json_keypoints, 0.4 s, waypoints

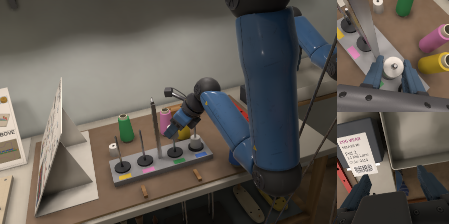R 577 -251 160, 0 0 -100, 0 -100 0, 94. L 402 317 130, 46 40 -79, 65 -76 -1, 37. Base. Camera -410 529 694, 84 -21 -51, -30 -95 -10
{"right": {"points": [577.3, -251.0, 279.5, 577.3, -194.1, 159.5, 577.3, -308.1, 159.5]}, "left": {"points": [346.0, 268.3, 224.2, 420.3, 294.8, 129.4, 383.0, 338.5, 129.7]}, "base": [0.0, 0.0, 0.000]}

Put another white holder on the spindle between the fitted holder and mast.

{"right": {"points": [578.0, -251.0, 279.2, 578.0, -194.1, 159.2, 578.0, -308.1, 159.2]}, "left": {"points": [345.1, 268.9, 160.2, 424.5, 289.0, 65.3, 378.1, 344.5, 65.8]}, "base": [0.1, -0.6, 0.000]}
